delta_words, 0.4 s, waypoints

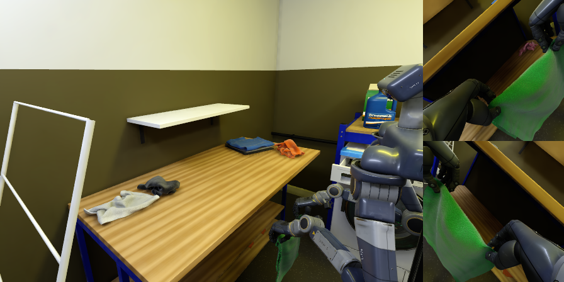R 437 724 1017, -19 98 8, -90 -21 39, 4, tips 16 33 125, 21 53 126, 1 51 128, -13 48 122, -28 49 110. L 293 724 855, -11 98 17, 51 20 -84, 3, tips 19 -41 123, 21 -63 124, 9 -55 129, -13 -54 122, -28 -56 109. Base. Camera 1354, -1 28 96, 100 3 0

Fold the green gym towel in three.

R up 37 tipaway 0 close 4t503534485i498479491m504486492r500500500l500500500 L up 38 away 1 close 3t500473487i499506498m496517491r500499500l500499500 B500500500
